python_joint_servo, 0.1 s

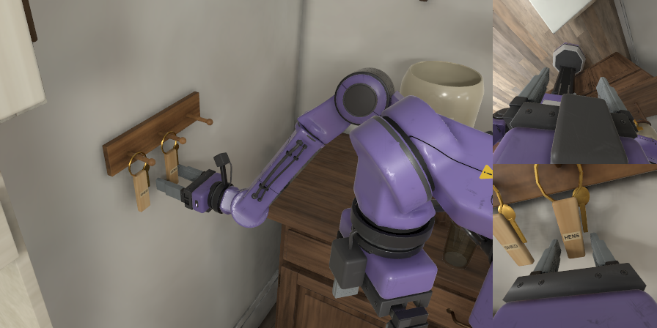R joints 139 37 -18 98 -14 73 143, 576 -647 1088, 71 -71 0, -71 -71 0, 58. L joints 154 2 56 73 15 -114 90, 424 -27 1297, 0 0 -100, 0 -100 0, 94. Torso joints 791. Camera 626 252 1702, -21 -81 -54, -97 24 1
right.servo_j([2.424, 0.652, -0.311, 1.715, -0.237, 1.273, 2.498])
right.gripper.move(0.058)
left.servo_j([2.693, 0.028, 0.985, 1.276, 0.268, -1.985, 1.565])
left.gripper.move(0.094)
torso.move(0.791)

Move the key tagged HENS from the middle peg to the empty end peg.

right.servo_j([2.423, 0.653, -0.311, 1.714, -0.237, 1.272, 2.498])
right.gripper.move(0.023)
